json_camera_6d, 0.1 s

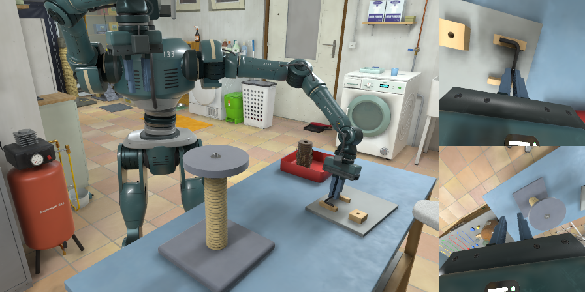R -183 -136 737, 1 93 36, 84 -20 50, 24. L 390 167 1096, -19 96 20, -65 -27 71, 7. Base. Camera 587, -1 -93 -36
{"right": {"position": [-0.183, -0.136, 0.737], "rotation": [-0.535, -0.299, 0.790, 0.844, -0.203, 0.496], "gripper": 0.024}, "left": {"position": [0.390, 0.167, 1.096], "rotation": [-0.737, 0.000, -0.676, -0.649, -0.275, 0.709], "gripper": 0.007}, "base": [0.000, 0.000, 0.000]}

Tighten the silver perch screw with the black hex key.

{"right": {"position": [-0.183, -0.136, 0.737], "rotation": [-0.535, -0.299, 0.790, 0.844, -0.203, 0.496], "gripper": 0.024}, "left": {"position": [0.390, 0.167, 1.096], "rotation": [-0.737, 0.000, -0.675, -0.650, -0.274, 0.709], "gripper": 0.000}, "base": [0.000, 0.000, 0.000]}
